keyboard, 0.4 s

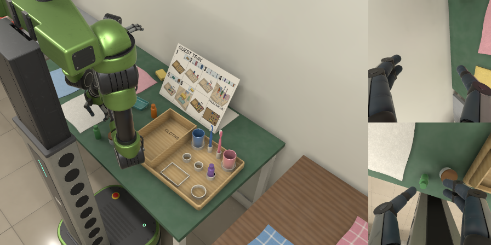R -393 1167 1166, 1 100 0, 94 -1 -33, 52, tips 0 -36 146, 12 34 146, -12 34 146. L -276 1091 1713, 53 52 67, -59 79 -14, 112, tips 0 65 146, 12 -64 147, -12 -64 147. Base. Camera 1312, 0 72 69, 100 0 0

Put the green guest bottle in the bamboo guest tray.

R> a13 f23 s6 q2 x1 L> a41 r8 w34 q12 l9 z6 thumb 0 2 0 index 0 -2 0 middle 0 -2 0
